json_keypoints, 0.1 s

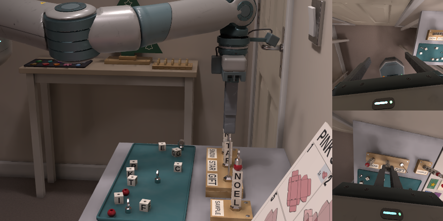R 715 -450 123, 0 0 -100, -14 -99 0, 17. L 691 -3 314, 0 0 -100, 0 -100 0, 128. Camera 485 -1440 468, 8 95 -29, 100 -9 0
{"right": {"points": [715.6, -450.3, 242.7, 718.0, -432.2, 122.6, 712.7, -468.6, 122.7]}, "left": {"points": [690.9, -3.6, 433.7, 690.8, -77.4, 313.6, 690.5, 70.6, 313.9]}}

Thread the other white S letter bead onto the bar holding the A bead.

{"right": {"points": [715.8, -450.2, 223.0, 717.1, -440.5, 103.0, 714.2, -460.3, 103.1]}, "left": {"points": [690.8, -3.7, 433.7, 690.7, -77.6, 313.7, 690.5, 70.4, 313.8]}}
